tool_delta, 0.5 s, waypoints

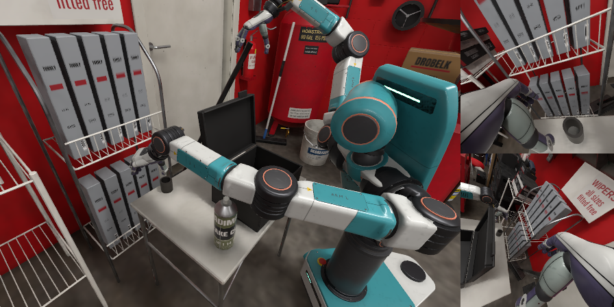R 91 135 949, 0 100 0, -99 0 -12, 93, tips 15 -10 122, 21 103 119, 4 105 123, -13 105 119, -28 101 98. L -255 496 639, 0 96 28, 97 6 -22, 74, tips 15 -3 122, 21 -92 122, 4 -92 123, -12 -93 120, -28 -92 103. Camera 1237, 3 55 84, 100 -5 0

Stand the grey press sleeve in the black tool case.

R500500500500500500500 L501501513500500500501t500500500i500500500m500500500r500499500l500500500
